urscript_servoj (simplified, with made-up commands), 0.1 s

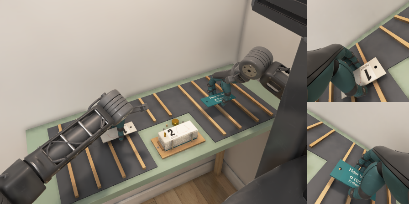R joints 34 35 -28 105 35 -80 28, 599 -216 887, 1 7 -100, 99 12 2, 47, tips 15 15 124, 24 77 126, 7 77 126, -10 42 61. L joints 62 41 -73 102 34 -77 68, 602 158 853, 2 0 -100, -99 -13 -2, 48, tips 15 -15 125, 24 -78 126, 6 -78 126, -10 -40 64. Torso joints 365. Base. Camera -22 193 1469, 75 -20 -63, -31 -95 -6
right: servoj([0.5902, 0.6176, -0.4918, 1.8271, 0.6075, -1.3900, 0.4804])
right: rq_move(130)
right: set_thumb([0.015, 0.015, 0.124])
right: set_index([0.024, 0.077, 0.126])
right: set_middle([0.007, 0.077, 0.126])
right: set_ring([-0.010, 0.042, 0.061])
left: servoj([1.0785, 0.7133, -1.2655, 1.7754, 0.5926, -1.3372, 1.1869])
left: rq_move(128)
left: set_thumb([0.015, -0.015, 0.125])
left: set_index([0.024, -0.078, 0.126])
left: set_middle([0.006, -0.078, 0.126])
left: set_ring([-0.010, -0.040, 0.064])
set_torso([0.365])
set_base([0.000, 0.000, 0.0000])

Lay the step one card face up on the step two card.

right: rq_move(170)
right: set_thumb([0.015, 0.019, 0.123])
right: set_index([0.024, 0.075, 0.126])
right: set_middle([0.006, 0.075, 0.125])
left: servoj([1.1080, 0.7249, -1.2462, 1.8183, 0.6540, -1.3284, 1.0945])
left: rq_move(136)
left: set_thumb([0.015, -0.017, 0.125])
left: set_index([0.024, -0.076, 0.126])
left: set_middle([0.006, -0.077, 0.126])
